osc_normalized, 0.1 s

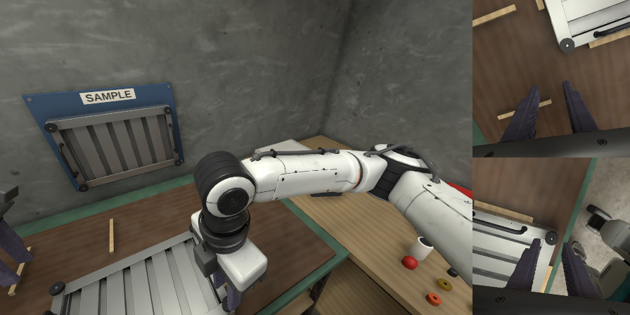R 329 -56 110, 0 1 -100, -92 -38 0, 34. L 492 356 108, 0 -1 -100, -100 -6 0, 37. Base. Camera 156 -25 510, 82 -24 -52, -28 -96 0

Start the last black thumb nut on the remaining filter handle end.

[0.000, 0.000, 0.000, 0.000, 0.000, 0.000, 0.46, 0.021, 0.041, 0.000, -0.004, 0.000, 0.264, 0.40, 0.000, 0.000, 0.000]
